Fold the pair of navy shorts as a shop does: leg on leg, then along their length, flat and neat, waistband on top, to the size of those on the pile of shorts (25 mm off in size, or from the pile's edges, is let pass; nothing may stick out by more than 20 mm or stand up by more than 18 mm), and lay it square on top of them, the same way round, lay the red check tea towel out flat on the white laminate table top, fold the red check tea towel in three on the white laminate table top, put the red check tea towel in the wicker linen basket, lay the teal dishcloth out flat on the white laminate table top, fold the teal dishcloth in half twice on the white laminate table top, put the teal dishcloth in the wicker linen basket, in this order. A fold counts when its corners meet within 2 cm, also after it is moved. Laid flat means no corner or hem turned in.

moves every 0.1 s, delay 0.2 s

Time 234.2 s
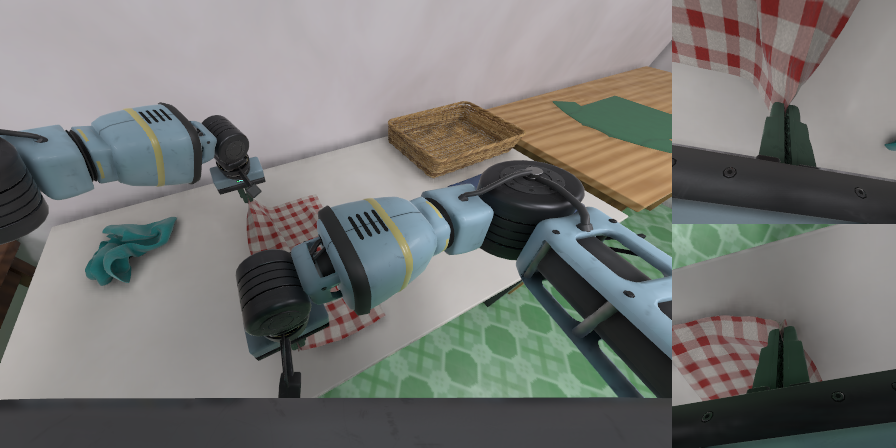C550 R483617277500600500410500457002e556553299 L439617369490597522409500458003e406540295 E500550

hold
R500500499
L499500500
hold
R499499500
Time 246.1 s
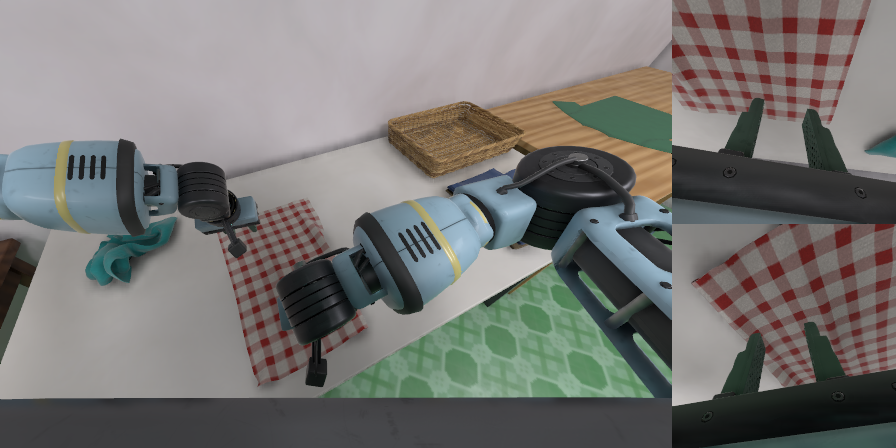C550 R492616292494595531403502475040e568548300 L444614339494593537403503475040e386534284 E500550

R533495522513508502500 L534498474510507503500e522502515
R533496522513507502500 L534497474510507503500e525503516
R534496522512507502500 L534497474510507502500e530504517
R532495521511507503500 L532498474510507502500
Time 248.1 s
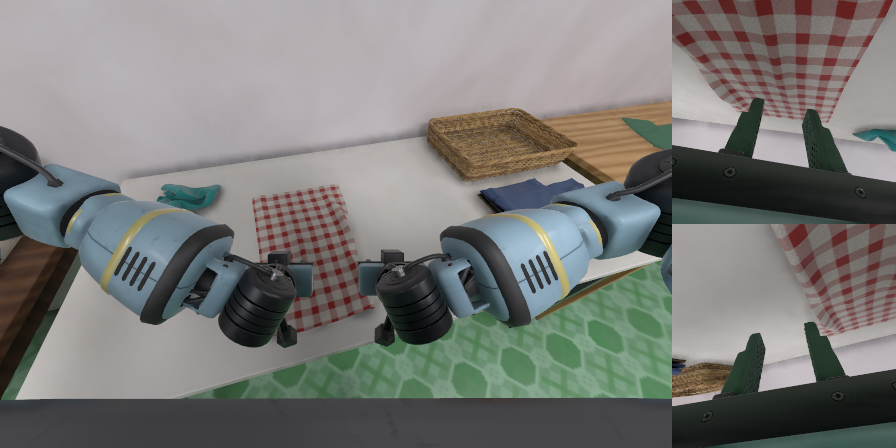C550 R524611313500575567400500500040e595545294 L476611313500574567400500500040e409538296 E500550

B476475549
B483482536
B490489522
hold
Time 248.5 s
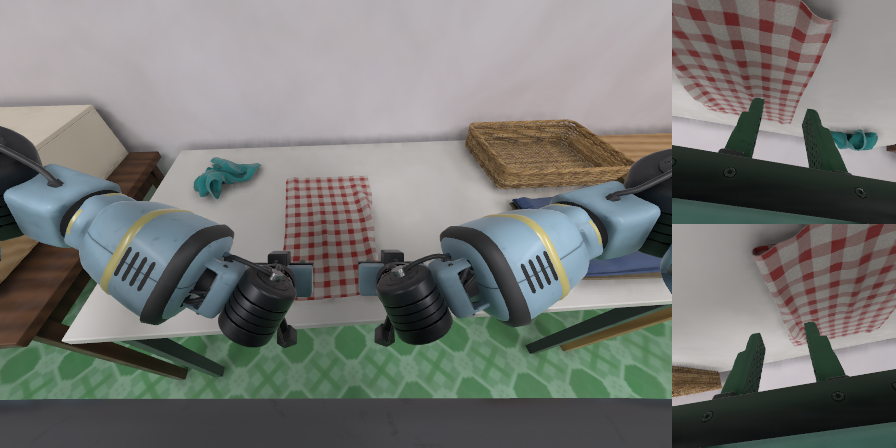C550 R524611313500574567400500500040e594545294 L476611314500574567400500500040e409538297 E500550

hold
hold
hold
hold
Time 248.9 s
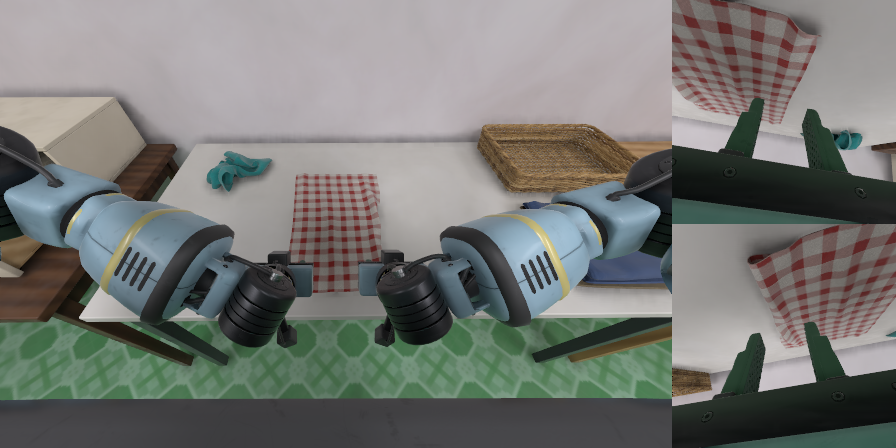C550 R524611313500574567400500500040e594545294 L476611313500574567400500500040e409538296 E500550

hold
hold
R500502509497500500500 L499502509497500500500
R501504518494500500500 L499504518494500500500
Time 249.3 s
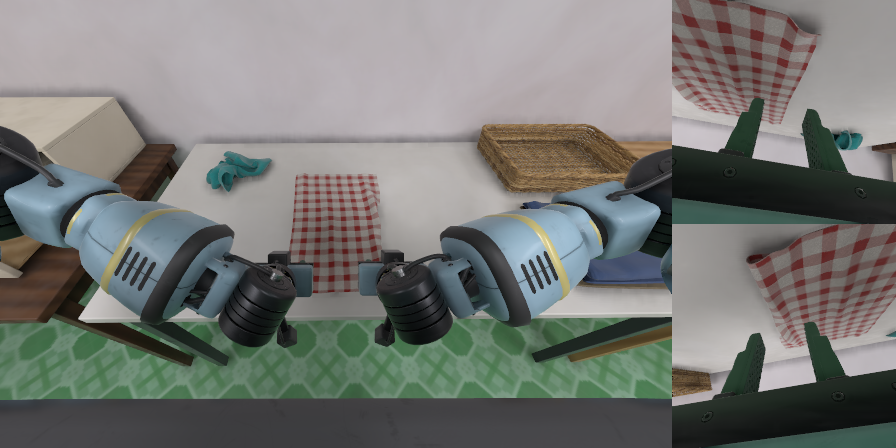C550 R524611313500574567400500500040e594545294 L476611313500574567400500500040e409538297 E500550

R503506528491500500500 L498506528491500500500
R503507536489500500500e506492498 L497507535489500500500e493493496
R502507539488500500500e501491500 L497507539488500500500e497492498
R502506539488500501500e497494501 L497507539488500499500e501495500
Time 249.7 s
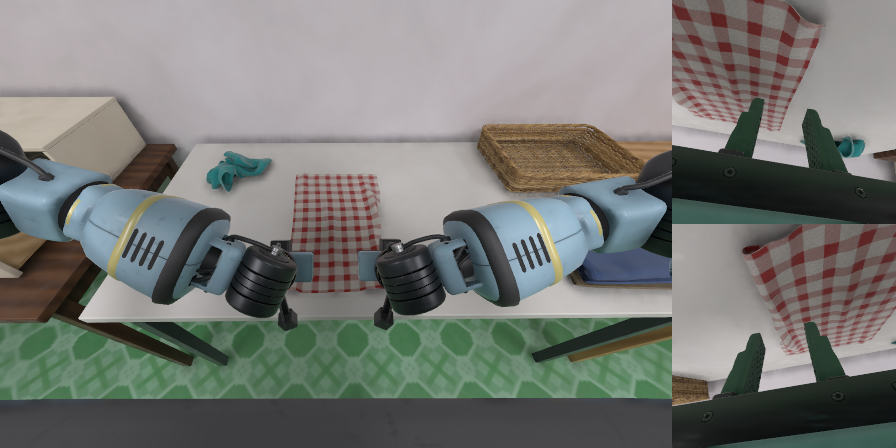C550 R525612320500580561400500500040e597544293 L476612320500579561400499500040e406537296 E500550

R502507538488500501500 L498507539488500499500
R503507538488500500500 L498506539488500500500
R502507538488500500500 L498507538487500500500
R502507539488500500500 L497507538488500500500
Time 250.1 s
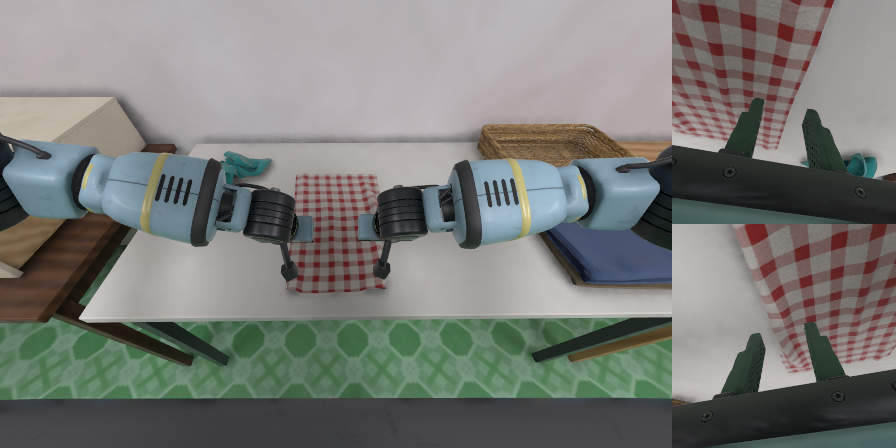C550 R526616337500589545400500500040e596542293 L475616338500589546400500500040e407536296 E500550

R503507539488500500500 L497507539488500500500
R503507538488500500500e469508509 L497506539488500500500e529512508
R503505534489500500500 L498505534489500500500
R502504530491500500500 L498504530491500500500
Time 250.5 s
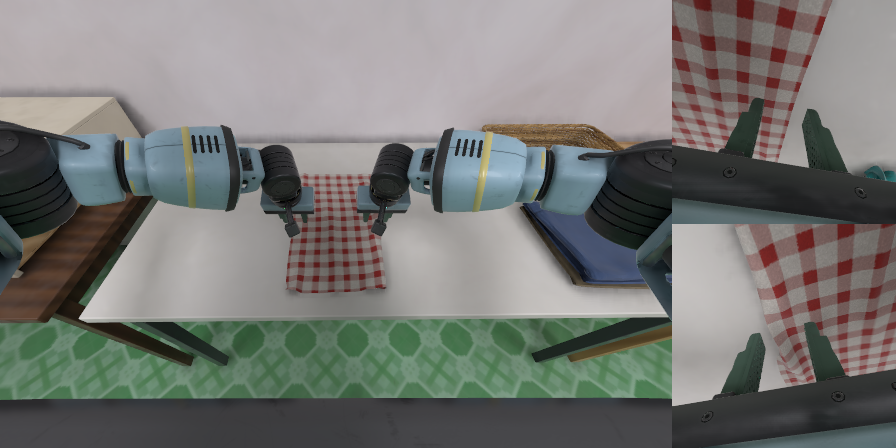C550 R527619354500596528400500501040e587545297 L474619354500596528400500500040e414540298 E500550

R502505527492500500500 L498504527492500500500
R502504523494500500500 L498503523494500500500
R502503517495500500500 L498502518495500500500
R502501509 L498501510
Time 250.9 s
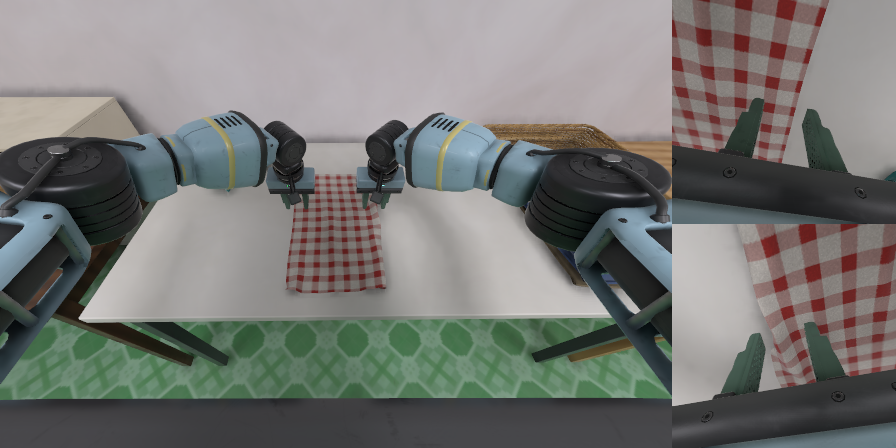C550 R528621368500599513400500500040e572549299 L473621368500599513400500500040e429547301 E500550

hold
hold
hold
hold
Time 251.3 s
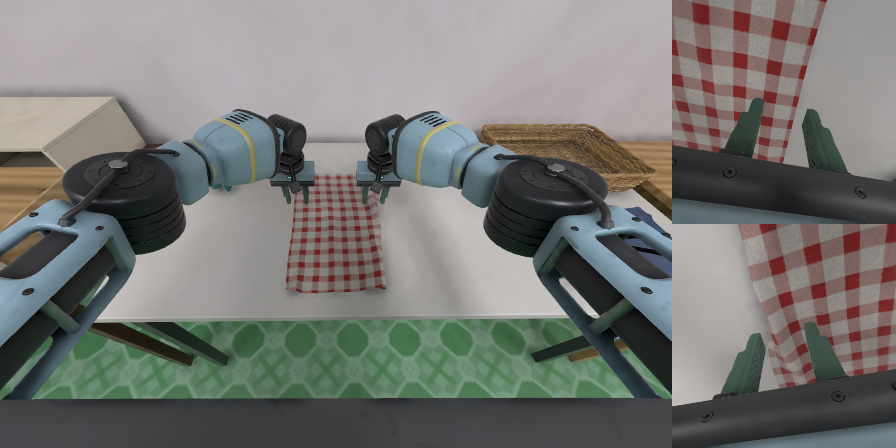C550 R528622372500600509400500500040e562552300 L473622373500600508400500500040e439550301 E500550

hold
R501500501 L500500501
R501500502 L501500501
hold
hold
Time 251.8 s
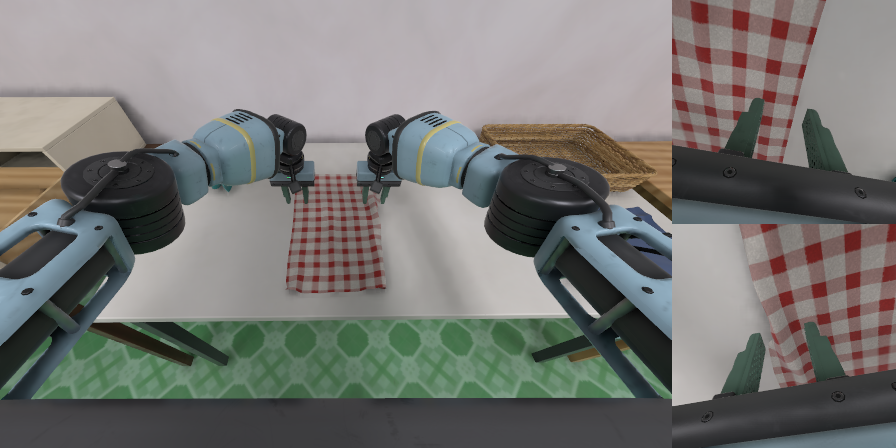C550 R528622372500600509400500500040e562552300 L473622373500600509400500500040e439550301 E500550

hold
B505500500
B516499500
B530498501
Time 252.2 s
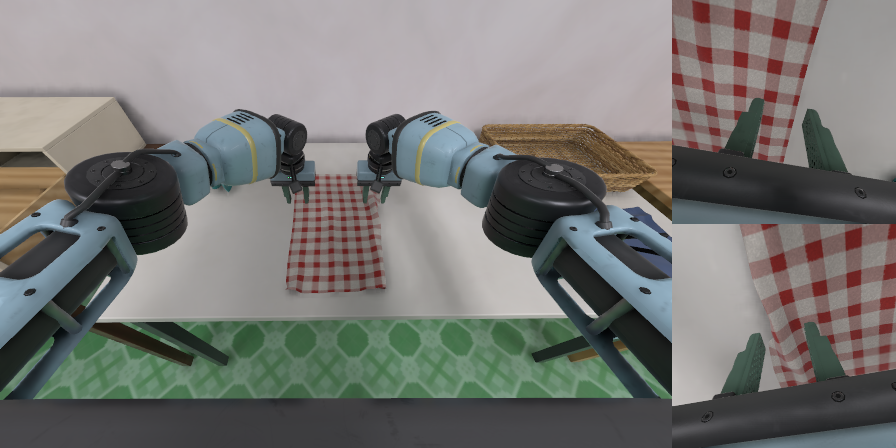C550 R529622373500600509400500500040e561552300 L473622373500600509400500500040e440551301 E500550

R501503503499500500500 B544497501
B554496502
R500502502 L500501502 B558495502
B557495502
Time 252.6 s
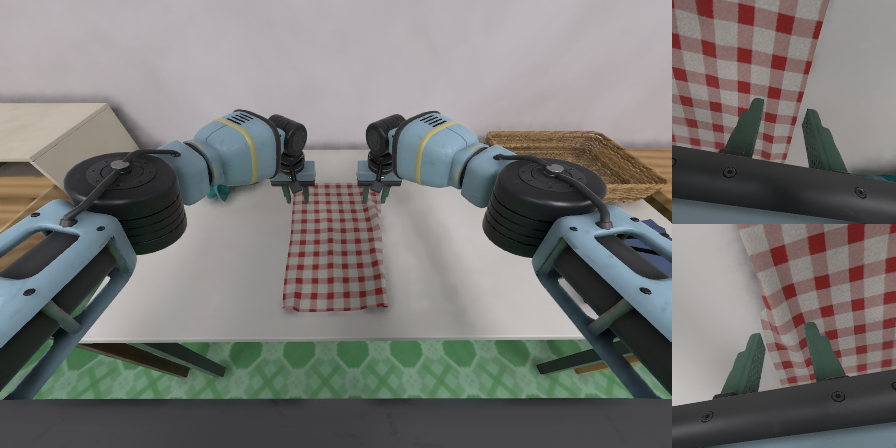C550 R529622373500600509400500500040e561552297 L473622373500600509400500500040e439551298 E500550

B552496501
B543497501
B531498501
B516499501
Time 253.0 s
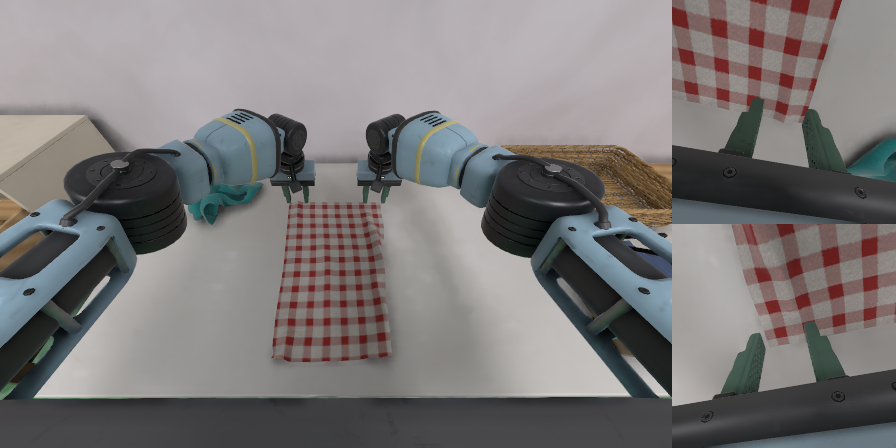C550 R529622372500600508400500500040e561552299 L473622373500600509400500500040e439550300 E500550

hold
hold
hold
hold
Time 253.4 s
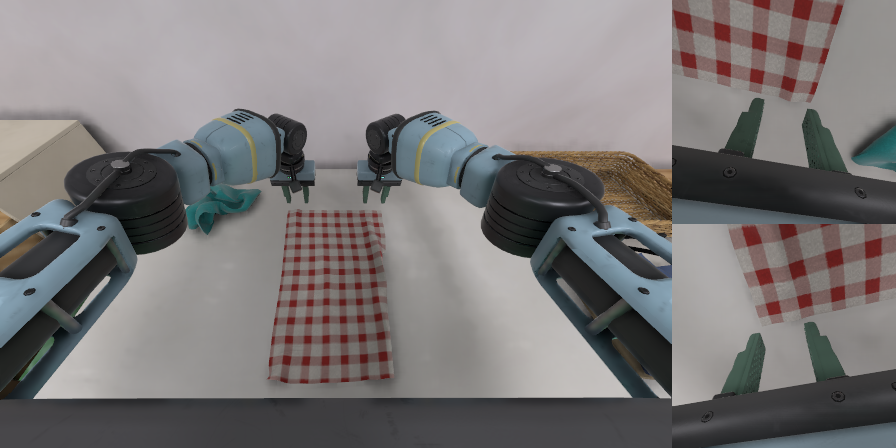C550 R529622373500600508400500500040e561552300 L473622373500600509400500500040e440550301 E500550

hold
hold
hold
R499504499501500500500 L499504500501500500500
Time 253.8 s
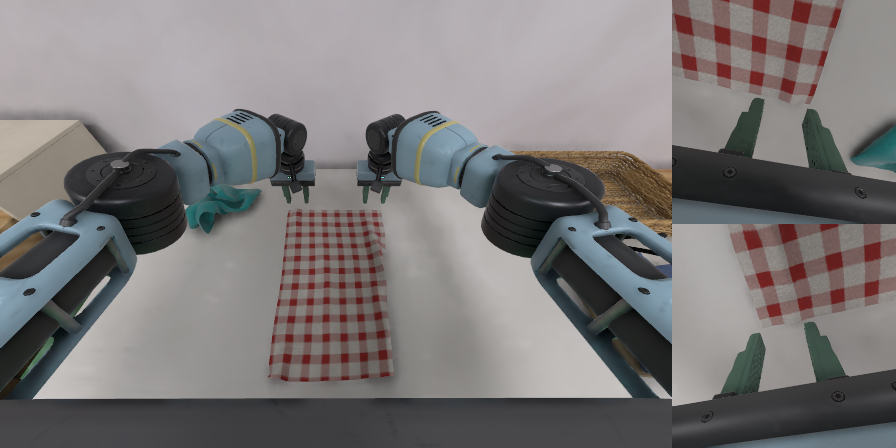C550 R529622373500600509400500500040e561552299 L473622373500600509400500500040e440550300 E500550

R498510500502500500500 L498510500
R498515499502500500500 L497516500502500500500
R498518499503500500500 L497519501503500500500
R498520499503500500500 L497520500503500500500
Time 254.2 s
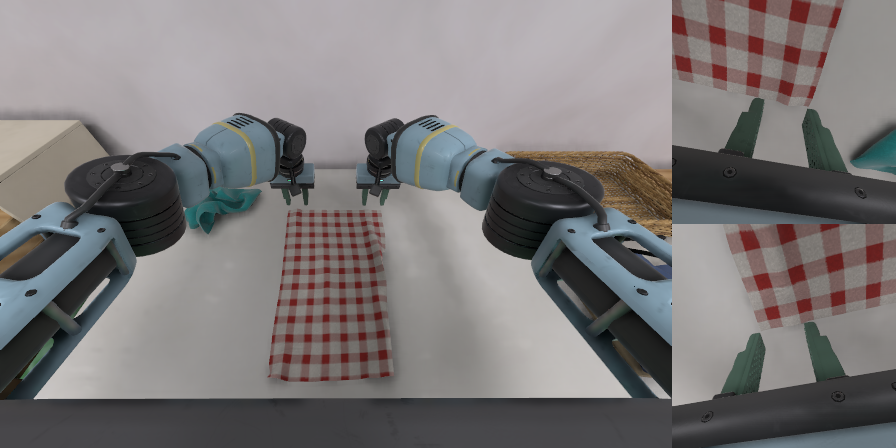C550 R528625373500599510400500500040e562553300 L472625373500600510400500500040e439551301 E500550

R498520499502500500500 L498520500502500500500
R499517500 L499517501
R500512500 L499512501
R500506500 L500506500
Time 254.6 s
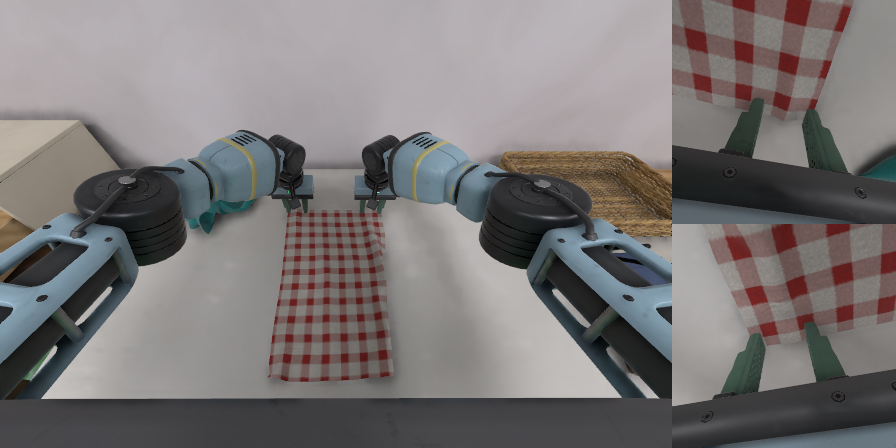C550 R527633372500599514400500500040e562558299 L471633373500599513400500500040e438556300 E500550

hold
hold
hold
hold
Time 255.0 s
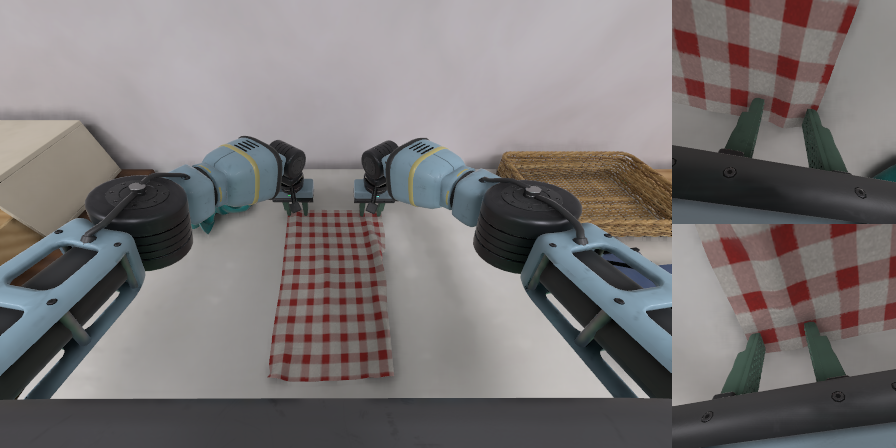C550 R527635372500599514400500500040e561560298 L471635373500599514400500500040e439558300 E500550

R498501500 L502501500
R496502500 L504502500
R495502500 L506502500
R495502500 L505502500
R496502500 L503502500
hold
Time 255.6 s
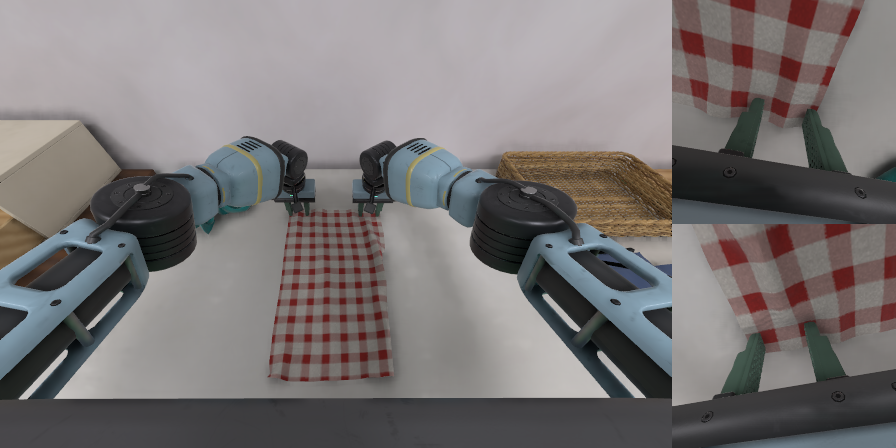C550 R526635372500599514400500500040e559560298 L472636373500599514400500500039e441558300 E500550

hold
hold
R497502500500500500496 L503502500500501500496
R495502500 L505502500
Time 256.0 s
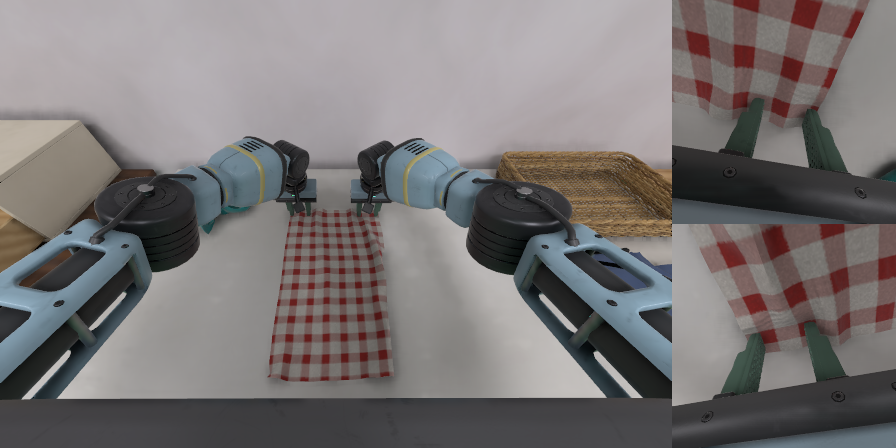C550 R525635372500599514400500500040e558560298 L473636373500599514400500500039e441558300 E500550

R494502500500500500496 L506502500500500500496
R495502500 L505502500500500500496
R497502500500500500496 L503502500500500500496
L501502500500500500496
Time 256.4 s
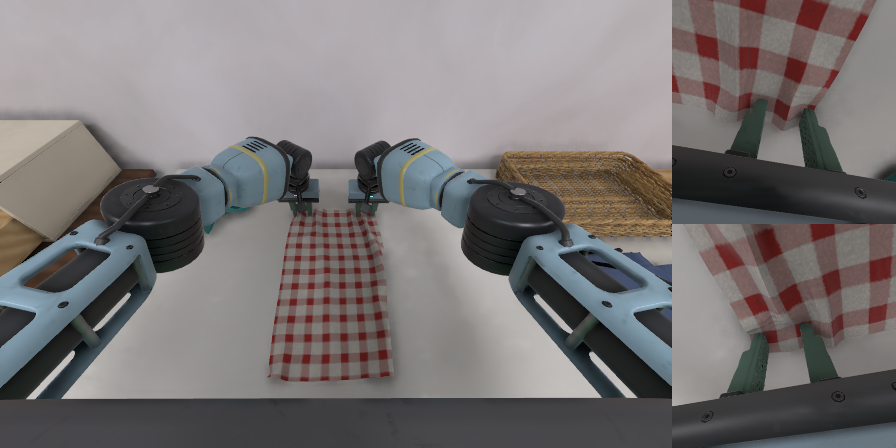C550 R523635372501599514400500500033e556560298 L475636373500599514400500501031e443559299 E500550

R500502500500500501496 L501502500500500500496
L500502500500500500496
R500502500500500500496 L500502500500500500496
L500502500500500500496
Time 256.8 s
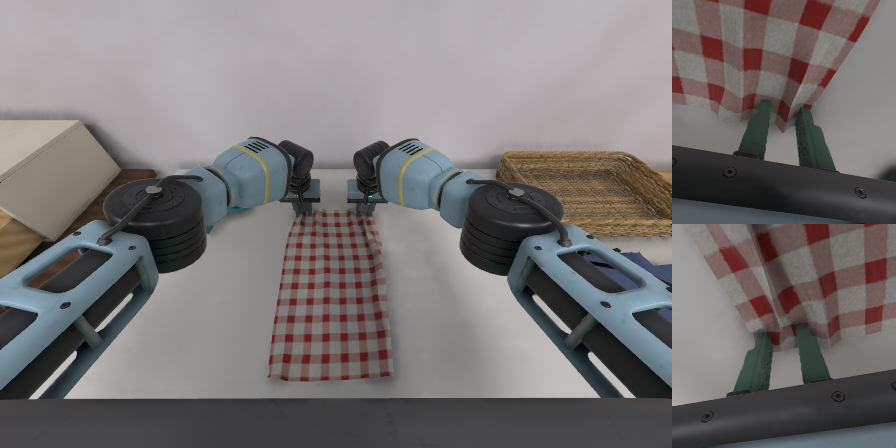C550 R523635372500599514400500500025e556560298 L476636373500599514400500501024e444559299 E500550

R500502500500500500496 L500502500500500500496
L500502500500500500496
R500502500500500500496 L499502500500500500496
L499502500500500500496
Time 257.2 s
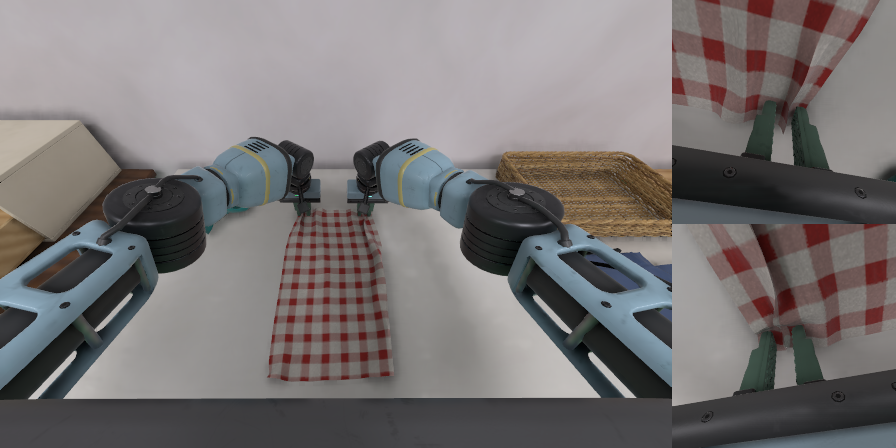C550 R523635372500599514400500500017e556560298 L476636373500599514400500501016e444559299 E500550

R500502500500500500496 L499502501500500500496
L499502501500500500497
R500502500499500500497 L500502500500500500497
hold
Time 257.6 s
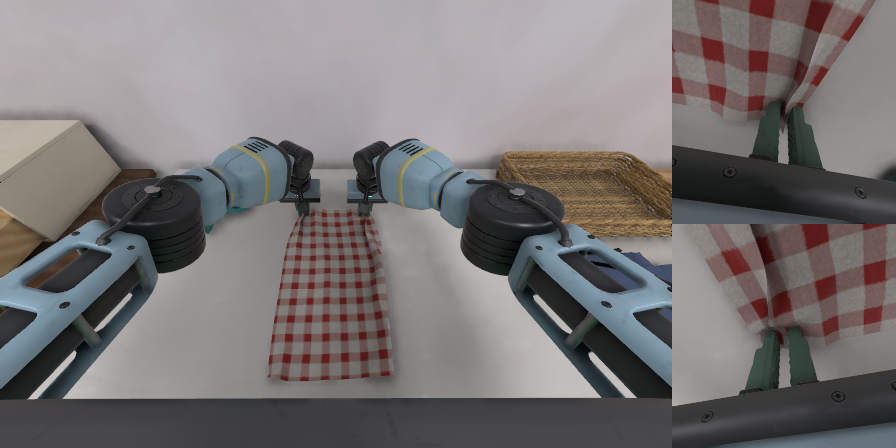C550 R523635372500599515400500500011e556560298 L476636373500599514400500501008e443559299 E500550

R500502500500500500497 L499502500500500500497
hold
hold
R501495497501500500500 L499495497501500500500
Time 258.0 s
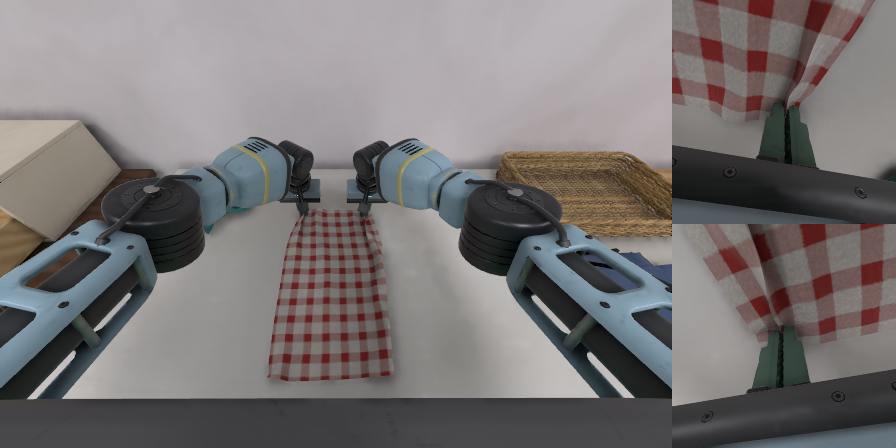C550 R522635372500599514400500500003e555560298 L476636373500599514400500501003e443559299 E500550

R501487493502500500497 L499487492502500501500
R502476488504500500500e537477504 L499476486504500501500e464472504
R501470482505500500500 L499470480504500500500e462467502
R502469478504500500500 L498468477504500499500
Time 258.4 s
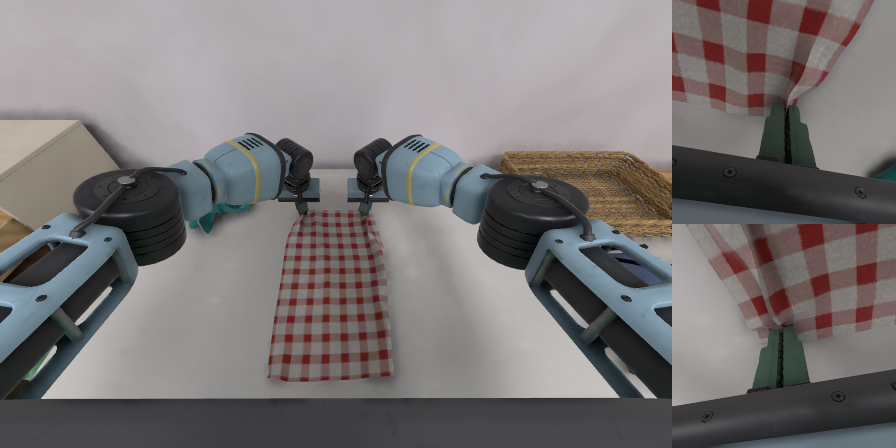C550 R523633371500599516400500500002e561558299 L476633371500599516400500501003e437556300 E500550

R501471476504500500500 L499471475504500500500
R500470475504500500500 L499471475504500500500
R500472474503500500500 L500472474503500500500
R500472474502500500500e520478495 L500472473503500500500e481476494
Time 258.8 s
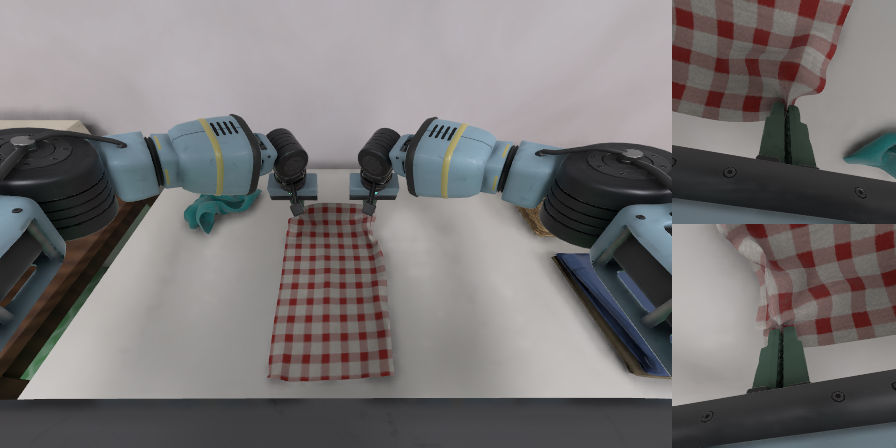C550 R523618360500597524400500500002e578547299 L475618361500597524400500501003e422543300 E500550

R500472473502500500500 L500472473503500500500e483475493
R500472473503500500500 L500472474502500500500
R500472474503500500500 L500472474502500500500
R500471475503500500500 L500472474503500500500
